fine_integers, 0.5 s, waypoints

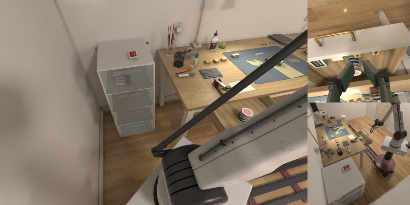R -189 -512 157, 46 -32 -83, 57 82 0, 20. Base. Camera 32 141 780, 45 -50 -74, -75 -66 0
-18853,-51228,15671,7736,24495,-2324,1980,0,0,0

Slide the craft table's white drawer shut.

-24793,-53255,5605,7634,24349,-2442,1980,-5,1,0
